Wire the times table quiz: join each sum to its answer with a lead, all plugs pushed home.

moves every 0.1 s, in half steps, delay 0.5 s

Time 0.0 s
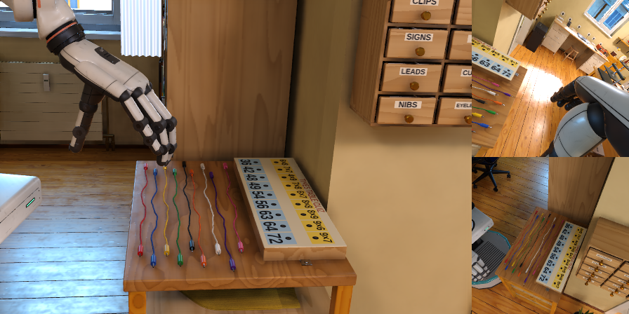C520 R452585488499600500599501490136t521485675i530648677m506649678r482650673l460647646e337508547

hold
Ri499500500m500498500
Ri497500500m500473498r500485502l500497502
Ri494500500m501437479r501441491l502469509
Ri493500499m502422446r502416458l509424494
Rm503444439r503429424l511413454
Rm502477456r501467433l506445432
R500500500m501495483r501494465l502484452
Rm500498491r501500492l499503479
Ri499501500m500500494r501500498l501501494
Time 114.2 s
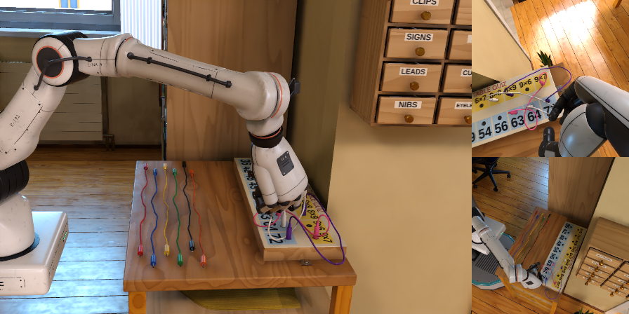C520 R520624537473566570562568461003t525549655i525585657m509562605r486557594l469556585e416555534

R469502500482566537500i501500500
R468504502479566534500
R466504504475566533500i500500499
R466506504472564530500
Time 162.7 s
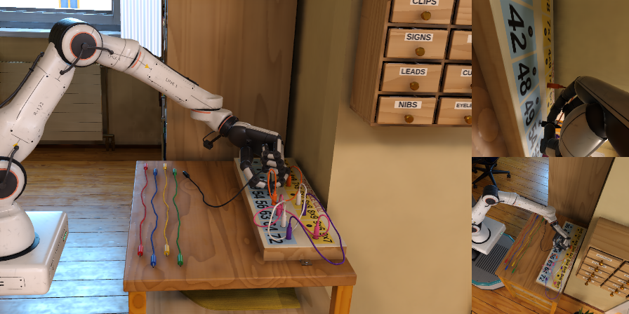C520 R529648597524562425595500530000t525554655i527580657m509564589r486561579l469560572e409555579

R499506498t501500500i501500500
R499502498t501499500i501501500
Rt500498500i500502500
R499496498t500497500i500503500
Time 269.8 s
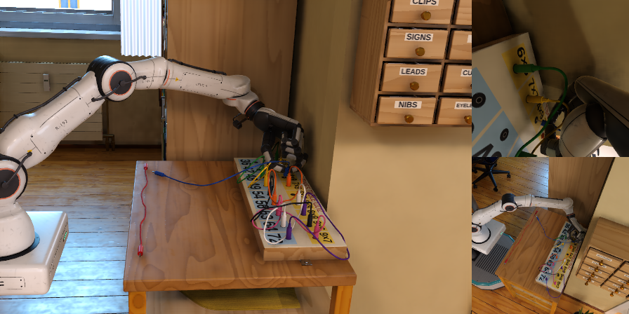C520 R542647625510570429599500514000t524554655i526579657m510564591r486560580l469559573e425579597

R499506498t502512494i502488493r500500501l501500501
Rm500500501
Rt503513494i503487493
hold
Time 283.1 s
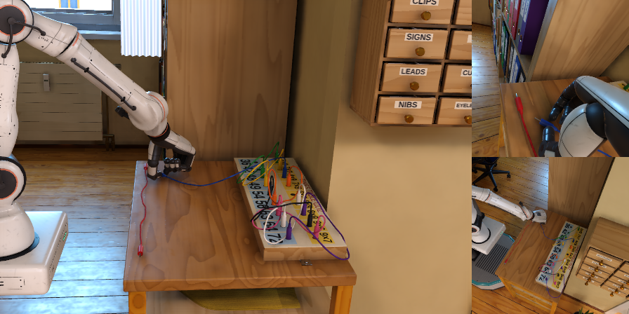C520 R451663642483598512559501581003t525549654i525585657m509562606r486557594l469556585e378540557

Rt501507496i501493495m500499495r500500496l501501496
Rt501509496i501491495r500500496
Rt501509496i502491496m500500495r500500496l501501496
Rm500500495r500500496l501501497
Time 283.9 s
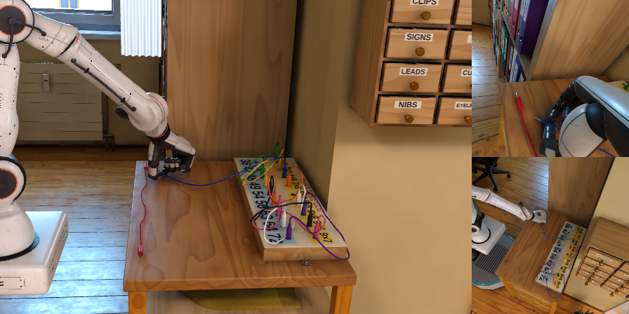C520 R451664641483598512559500581000t525553653i526579655m509561601r486557590l470557581e378540558

R498482499t500505499i500496498m500501496r500501496l500501497
R502464499i501494497l500501497
R515442500499500498500t501506498m500502498r499502498
R526426503495500495500t501507497i501493497m500502498
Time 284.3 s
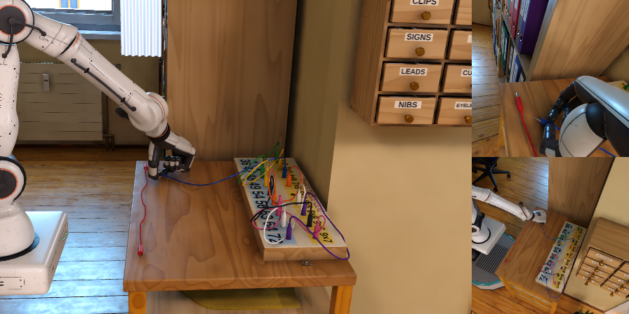C520 R451663641483598512559500581000t525553653i527579656m509561595r486558585l470558577e378540558

R538416506492498492500t501509496i501492496r499502499
R548414506491496487500t502510495i502491495
R552414507486496482500t502511495i502490495
R549416509483496477500t502512494i502488494
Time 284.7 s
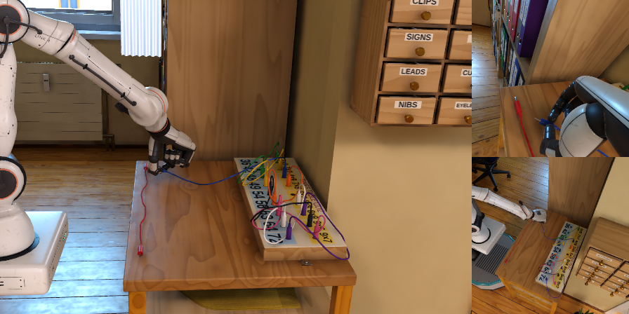C520 R451658642483598512559500581000t524553654i526579656m509562591r486559581l469559573e376539556

R555420512479494470500t502513494
R559430513477494467500i502487494
R569446514477494463500
R577462514475492460500
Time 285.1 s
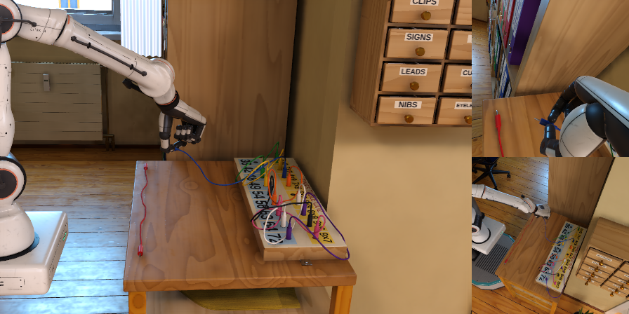C520 R461641643491599506558500582000t524554654i526579656m509564589r485561580l469560573e373539554

R581482515475492460500
R585494516477492461500
R589502515480492464500
R589504515484494467500
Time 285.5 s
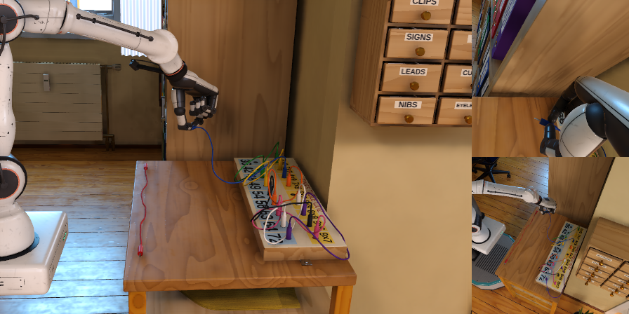C520 R475625645513599491555500584000t524554654i526578657m509564589r485561580l469560573e374539555

R592504513487494472500
R594504512488494476500
R592516511490496481500
R586534512495498486500
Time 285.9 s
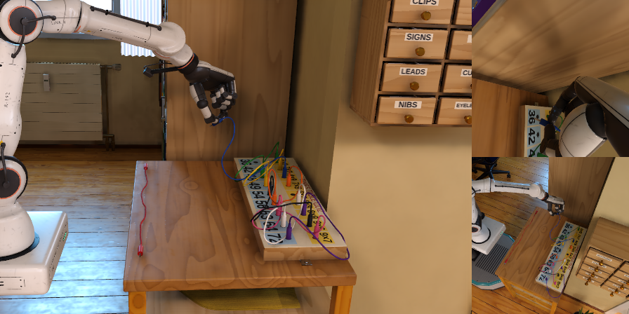C520 R498621648543587474550501587000t524554654i526578657m509564589r485561580l469560573e383541565

R566562509498498491500
R539582508
R517588505
R506582502501498496500
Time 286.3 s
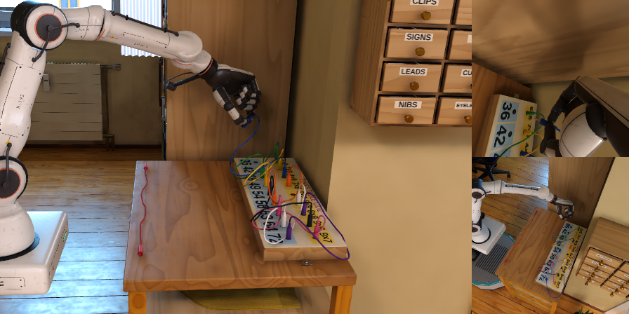C520 R516621651556577469548501588000t524554654i526578657m509564589r485561580l469560573e391545571

R500564500
R498546499
R498522499
hold
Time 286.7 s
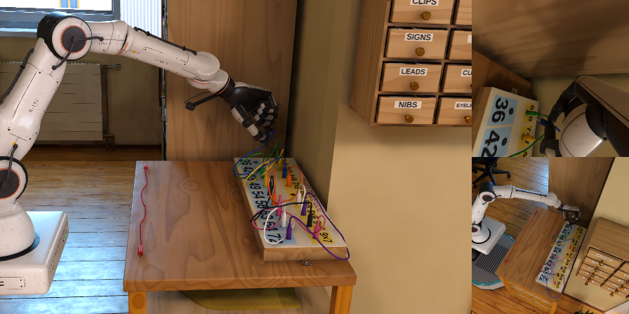C520 R529635653559574467547501588000t524554654i526578657m509564589r485561580l469560573e403551579

R497502497
hold
hold
R498498499
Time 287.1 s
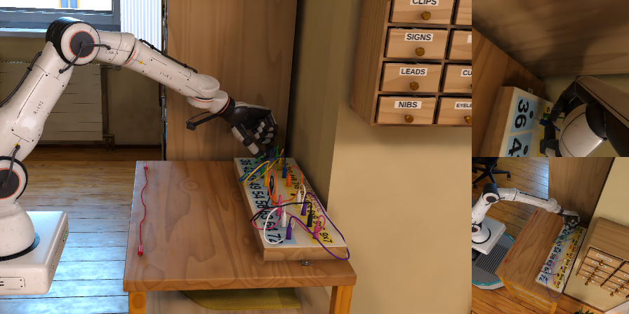C520 R530647654560573468547500588000t524554654i526578657m509564589r485561580l469560573e406555582

R496496499
R491496502
R489498503t502510495i502491494r500501499l500500499
R489500503t502506498i501495497
R491502502
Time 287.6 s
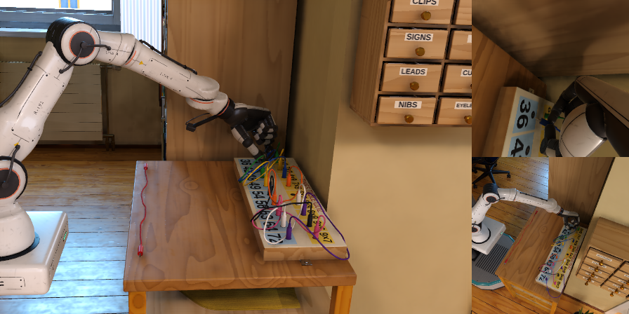C520 R530648654560573468547500588000t524554654i526578657m509564589r485561580l469560573e407555582

R492506500t502507497i501494497l501500500
R492508500t501506497
R491502502
R487496503
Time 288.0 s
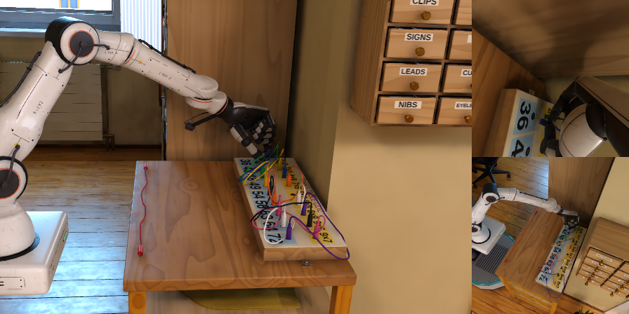C520 R528647654560574468547500588000t524554654i526578657m509564589r485561580l469560572e406554582

R483492504t502506497
R480494505t502507497
R480496507t501506497
R482500506t501508496i501493496
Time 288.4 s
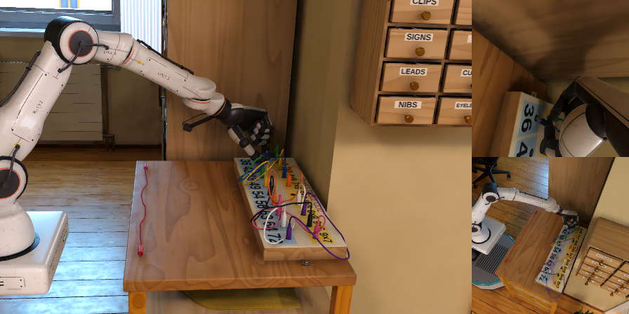C520 R527649655560574468547500588000t524553655i526579657m509564589r486561579l469560572e406554583

R487502503t502509495i502491495
R497504497t502511495i502490494
R501504496t502512494i502488493
R499506498t502513494i502487493
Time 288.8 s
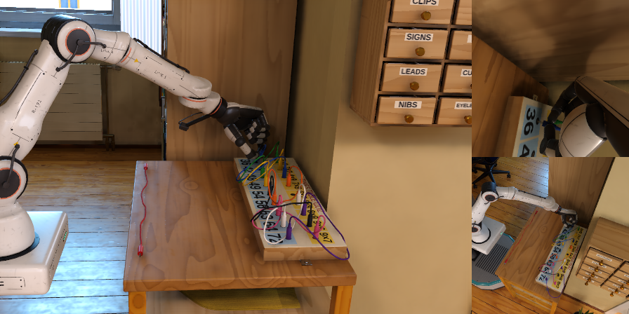C520 R524648656560573468546500589000t525553655i526579657m509564589r486561579l469560572e404553582

Rt503514493
R499504498i503486492
Rt502514493
hold
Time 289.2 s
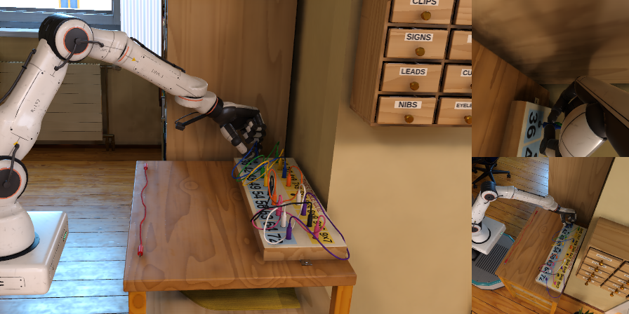C520 R521648657560573468547500589000t525553654i526579657m509564589r486561579l469560572e403553583

Rt502511495i502489494
R499504498t501504498i501496498
R499506498t500499500i500501500
Rt500498500
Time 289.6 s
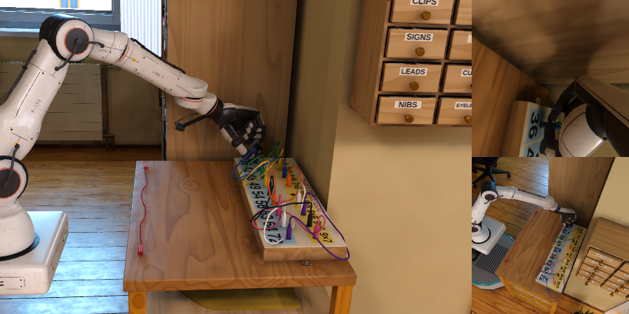C520 R521649657560573468547500588000t525553655i526579657m509564589r486561579l469560572e403553583

Rt500497500i499502500
R499494498t500497500i499503500
hold
R499494498i500502500m500499505r500499502l500499502
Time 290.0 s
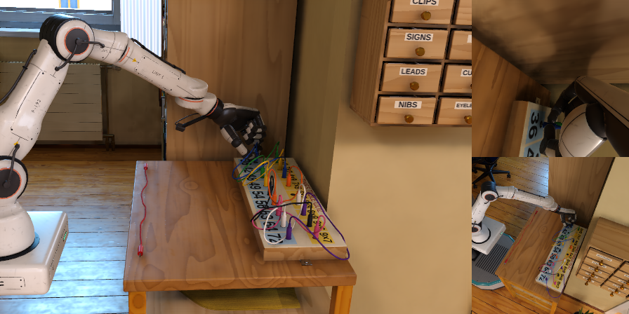C520 R521649657560573468547500588000t525553655i526579657m509564589r486561579l469560572e403553583

R501492498m500498510r500497509l501497508
R505474497m500497511r500498506l501498505
R509458496t499503500i500497499m500499512r500497512l502497510
R505466495t500505500i501494499
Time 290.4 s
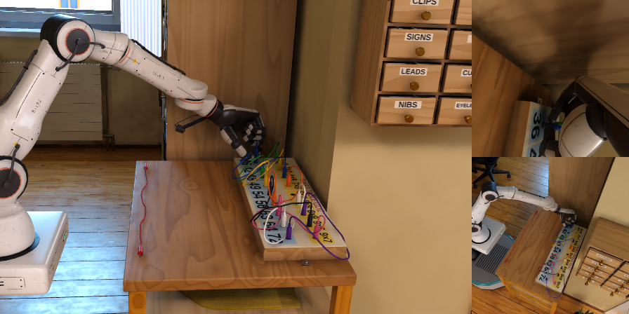C520 R521650657560573468547500588001t525551655i526582657m509564589r486561579l469560572e403553583

R501486496t500505500l501499506
Rt500504500i500495500
R500500500t500503500i500495500
Rt500499500i500501500
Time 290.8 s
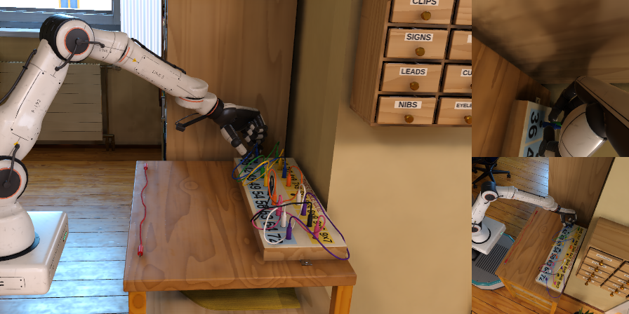C520 R522648657560573468547500588002t525550654i526584657m509562598r486559586l469557578e403553583

R499504498t501504498i501496498m499500499r500501499l500500499
R497512495i501495497m500500497r500501497l500500497
R497520495t501505498m500500495r500500496l500500496
R497522495t501506497i501493497m500500495r500500496
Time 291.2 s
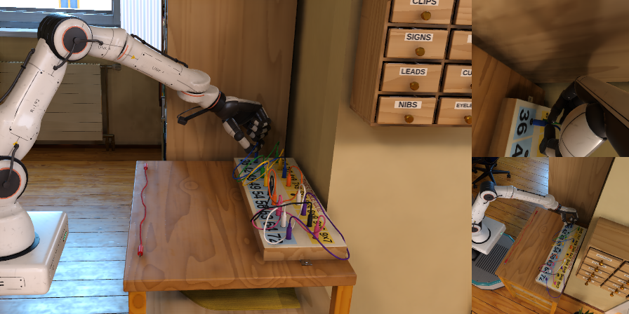C520 R523644657560573468547500589000t524554655i526579657m509561605r486557594l470555585e402552582

R500522492m500500496r500500496l501501497
R500522492t502507497m500500496r500501497l501501497
R500524494t502508497i501492497m500501496r500501497
R497518495i502491496r500501497l500501498
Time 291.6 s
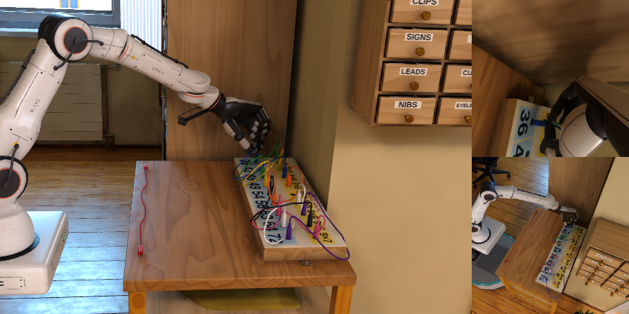C520 R523645657560573468547500588000t524554655i526578657m509562604r486557593l470556584e403552582

R496518493t502509496m500501498l500501498
R498518491t502510496i502490496m500500498r499501497l500501498
R499516489
R500510494t503511496i502489495m500500498r500501498l500500499
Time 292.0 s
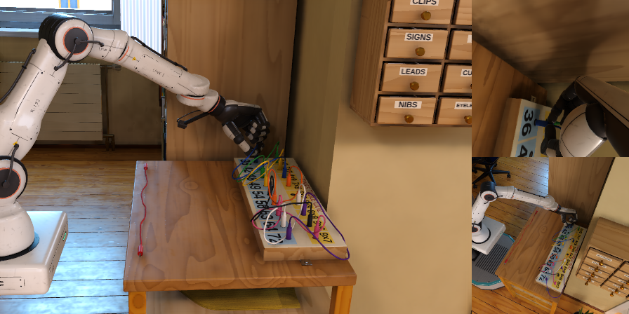C520 R523647656560574469546499589000t523554654i526578657m509562599r486557588l470556579e403553582

R498502499
R498500499t502512495i502488494m500500498r500501498l501501498
R498500499
Rt502513493i502487493m500501498r499501498
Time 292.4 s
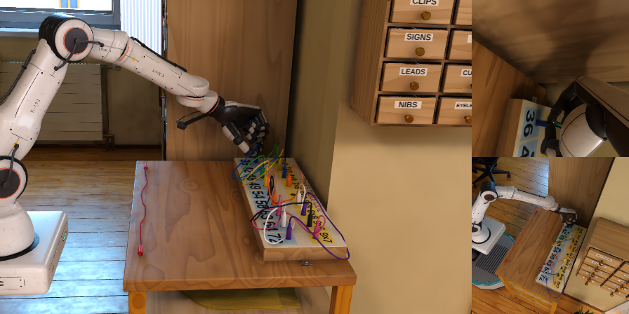C520 R523647657560573469546499589000t523554654i526578657m509563595r486558585l469558577e403553582

hold
Rt503514493i503486493m500501498r500501498l500500499
R499502498t502510494i502490494m500499502r500500501l501499501
Rt501502497i500499497m499501505r501497505l500500504
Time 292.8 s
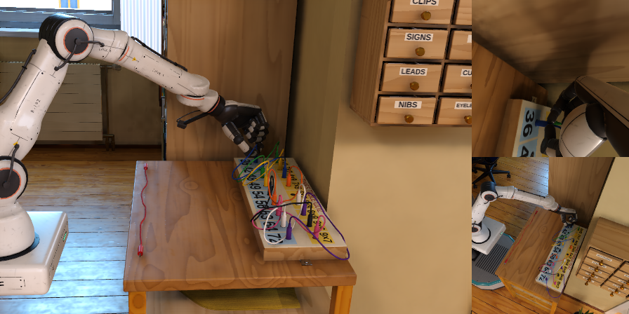C520 R523647657560574469547500588000t524554655i526578657m509563593r486559583l469558575e403553582

Rt501496499i499505499m499499512r500499508l501498506
R497498497t501495500i499507500m500499511r500499506
R489484503t501494501i499507501r500500503l501497505
R479464509500500500500t500497501i500502501m500500503r500500503l501498504
R472438513501504502500m500500502r500500503
R470418513503506505500i500499500r500500503l500500502
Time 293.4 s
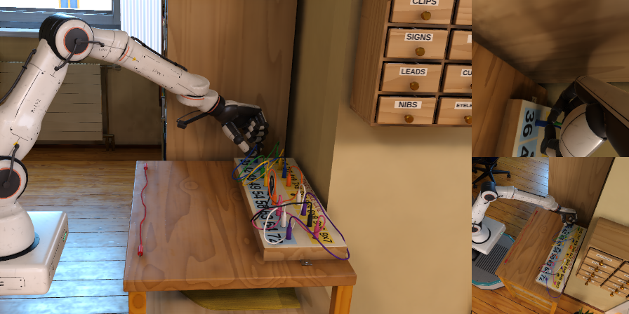C520 R523647657560573468547500588000t523554655i526578656m509563593r486559583l469558575e403553582

R463402507506512510500r500500503l500500502
R451406498510518517500r500499502
R426436491515526522500
R403474485520534528500
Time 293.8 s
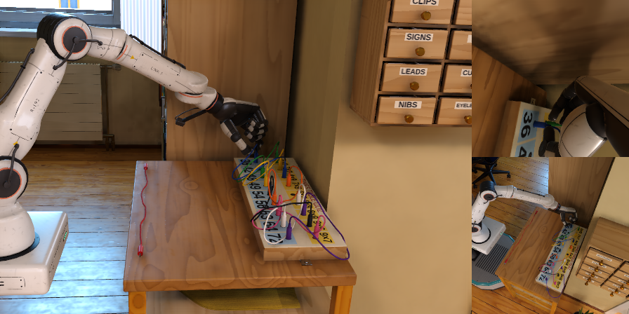C520 R520644658560574468547500588004t525548655i525586657m509562604r486558589l470555582e401552582

R395496483525540531500
R398500480531544533500
R404502479535546532500
R404504479538548530500
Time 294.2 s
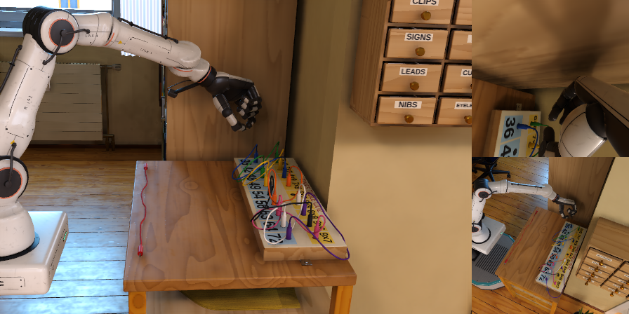C520 R512626659552579467554499584004t524548655i525585657m509562605r486558593l470555585e394548578

R398504478539548527500
R395508475538546520500
R395522475535540515500
R393540476532534512500
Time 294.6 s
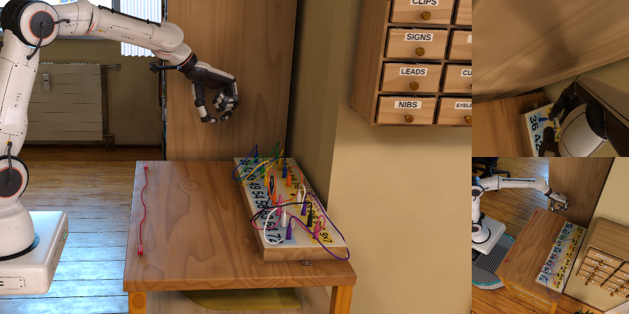C520 R489623656525593473575499566004t524548655i525585657m509562605r486557594l470555585e385543571

R402562481524528510500
R411580483519520507500
R431592486511512505500
R451590491505506503500
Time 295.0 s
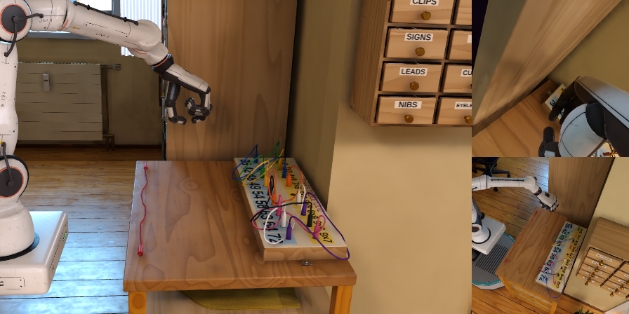C520 R467625653502600498593498536004t524548655i525585657m509562605r486557594l470555585e374539558

R472576495
R485558496
R492532498
hold
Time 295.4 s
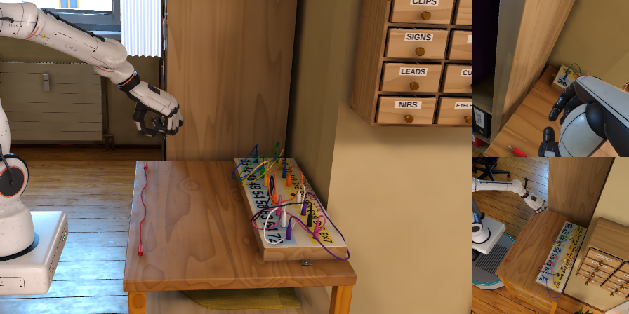C520 R445638650498598518599499515004t524548655i525585657m509562605r486557594l470555585e364539546

hold
hold
hold
hold
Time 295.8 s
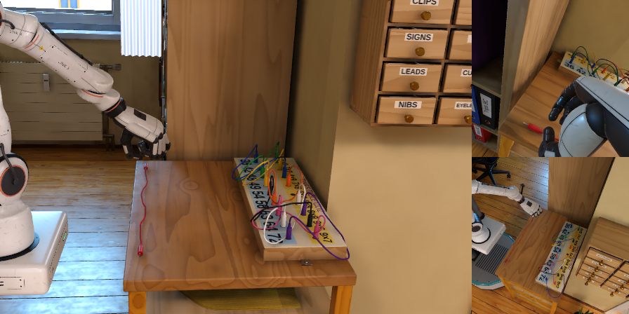C520 R438654649498598521599500512004t524548655i525585657m509562605r486557594l470555585e366539548

R500500500
R498502508
R498506514
R500514516
R500520515
R499522510
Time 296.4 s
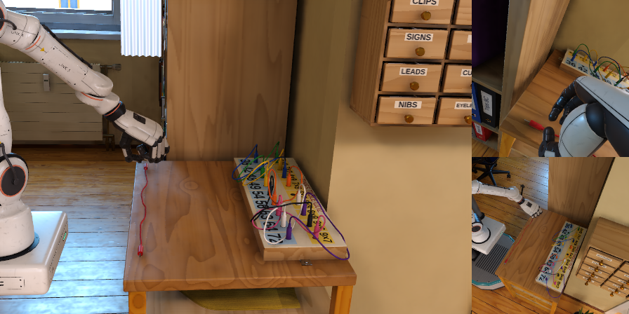C520 R437656649497598521599500512004t524548655i525585657m509562605r486557594l470555585e367539549

R499518504500498500500
R498512499
R501508498
R501508498
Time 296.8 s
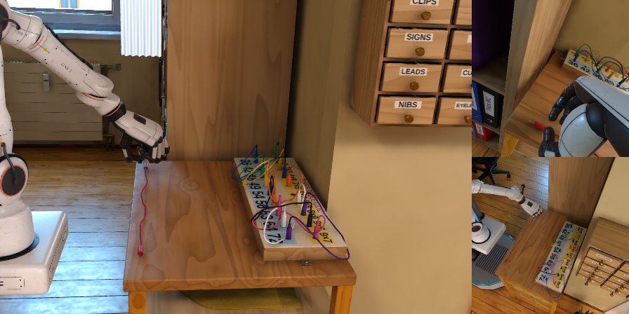C520 R437657652497598521599500512004t524548655i525585657m509562605r486557594l470555585e368539552

Rt500505500i501495500
hold
Rt500505500i500495500
Rt500504500i500495500
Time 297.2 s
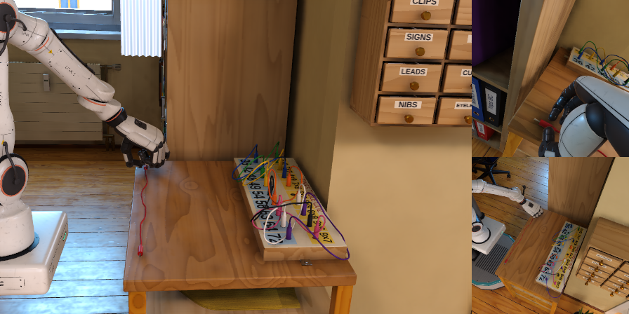C520 R437662653497598520599500513004t524548655i525585657m509562605r486557594l470555585e370539556

R499500498t500502498i500497498m500500499r500500499l500501499
Rt501505496i502493496m500500496r500500496l501501497
R501502498t501509495i502490494m500499495l501501496
Rm500500495r500500496l501501496
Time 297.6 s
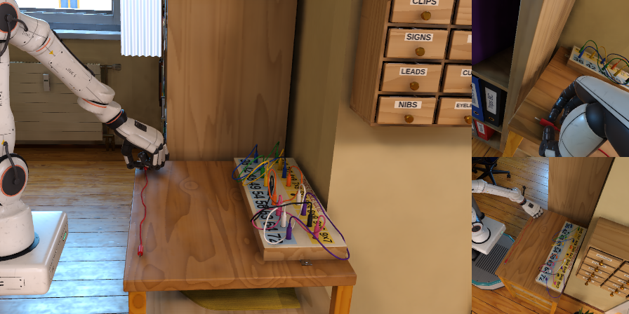C520 R437663653497598520599500513000t524552655i526582657m509562605r486557594l470555585e370539557

Rt501510496m500500495r500500496l501501496
Rm500500496r500500496
Rm500500496r500501496l500501497
Rm500500496r499501496l500500497
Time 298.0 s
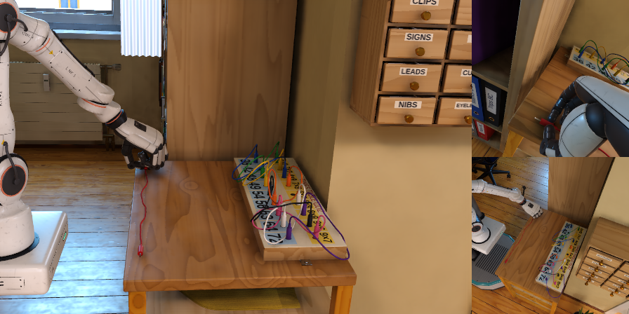C520 R437663653497598520599500513000t524553654i526580657m509562604r486557592l470556584e370539557

hold
Rm500500496r499501496l500501497
hold
Rm500501497l500501497
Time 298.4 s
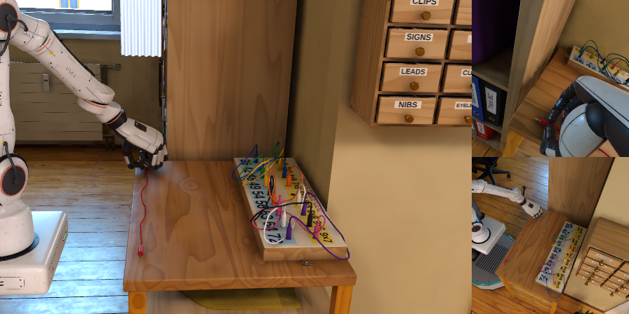C520 R437663653497598520599500513000t524553654i526579656m509562597r486557587l471557578e370539557

Rm500502498r500502498l500501498
hold
hold
R501482498t502511495i502489495r500502499
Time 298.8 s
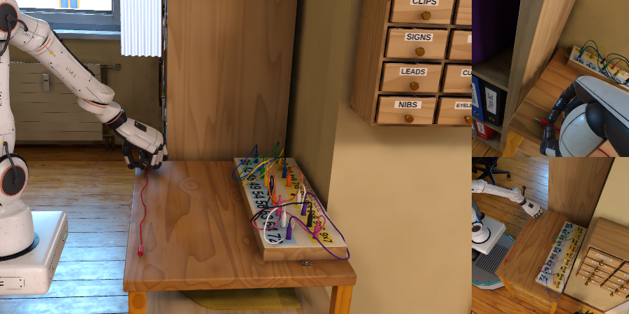C520 R437663653497598520599500513000t524554654i526579656m510562593r486558583l470557575e370539557

R503460497t502512494i502488494
R520440487498500499500t502513494i503487493
R537432477496500501500
R551426470492500500500
R561426464488500499500
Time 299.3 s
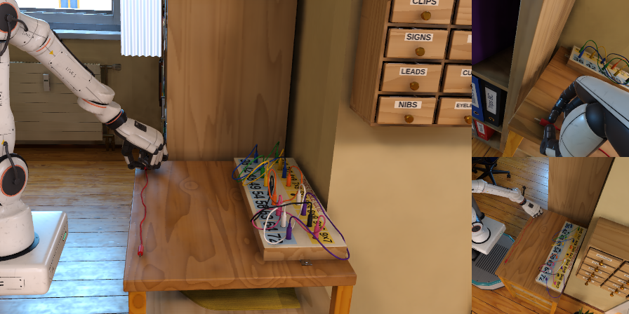C520 R437663653497598520599500513000t524554654i526579656m510564589r486560580l469559572e370539557

R565426463486502498500
R565426463484502498500
R565428463480500497500
R570432462476500496500
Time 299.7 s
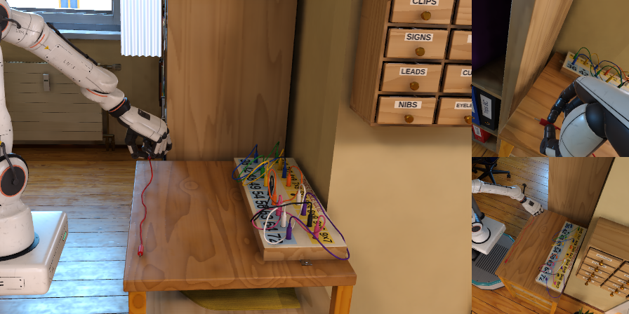C520 R441652651497598519599500513000t525554654i527579657m510564589r486561579l469559572e367539551

R575442459472502495500
R579454457469502494500
R582472455466502495500
R587484452464502495500
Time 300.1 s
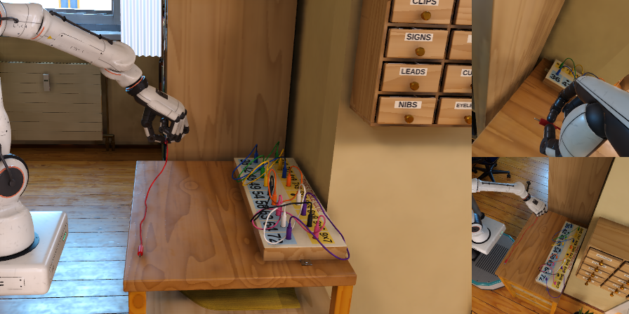C520 R455636643498600510599501512000t525554654i528579657m510564589r486561579l469559572e366539549

R589496453464502495500
R591500453465502493500
R589502453467500493500
R589504451467500493500
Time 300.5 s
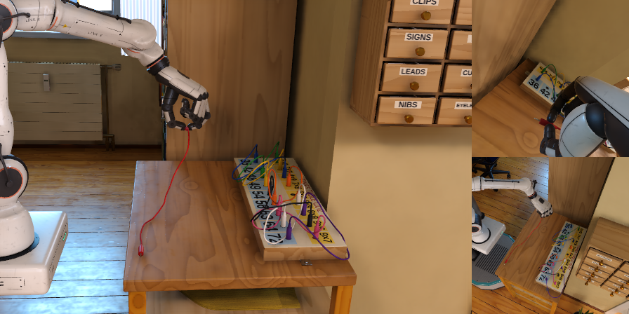C520 R471623633500600490599501512000t525554654i528579657m510564589r486561579l469559572e371539555

R589504451470502494500
R592504449472500495500
R592502447474500495500
R590502447479500494500
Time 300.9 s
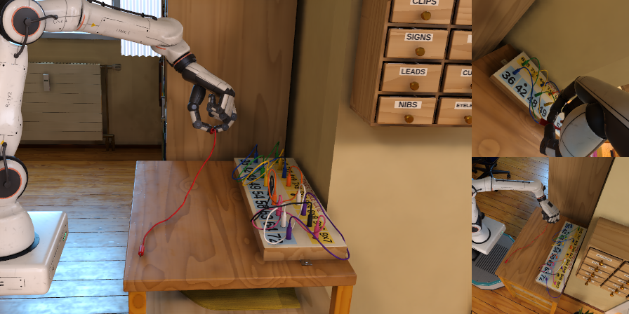C520 R490621622502594466599501510000t525554654i528579657m510564589r486561579l469559572e383541565

R590502447483500494500
R588504446487498495500
R588514446489498495500
R581530451491500496500
